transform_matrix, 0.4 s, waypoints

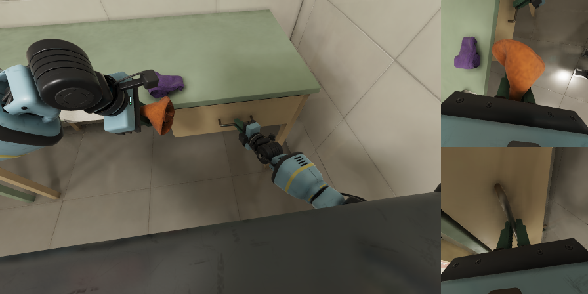R 671 -149 676, 90 37 -23, -25 0 -97, 11. L 516 128 931, 40 -21 -89, -91 0 -41, 18. Base. Head -8 58. Camera 189 -9 1280, 52 -7 -85, -14 -99 0
right matrix: 0.363 -0.246 0.899 0.671 -0.927 0.000 0.375 -0.149 -0.092 -0.969 -0.228 0.676; gripper: 0.011
left matrix: -0.085 -0.914 0.396 0.516 -0.977 -0.001 -0.212 0.128 0.194 -0.405 -0.893 0.931; gripper: 0.018
base: 0.000 0.000 0.000
head: -0.140 1.014

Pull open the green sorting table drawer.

right matrix: 0.363 -0.244 0.899 0.513 -0.927 0.008 0.376 -0.151 -0.099 -0.970 -0.224 0.674; gripper: 0.000
left matrix: -0.094 -0.913 0.398 0.514 -0.977 0.008 -0.212 0.128 0.190 -0.409 -0.893 0.932; gripper: 0.009
head: -0.139 1.012
